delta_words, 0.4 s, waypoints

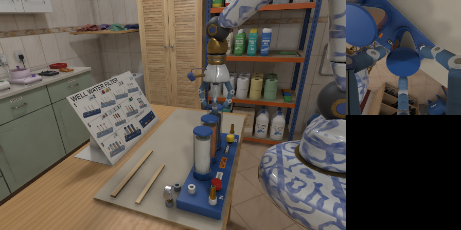R 136 290 710, 0 100 -1, 20 1 98, 62, tips 0 -39 146, 34 19 146, -34 19 146. Base. Camera 1308, -2 41 91, 100 4 0

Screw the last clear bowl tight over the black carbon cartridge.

R right 1 ccw 52 open 1t500500500i500500500m500500500 B500500500
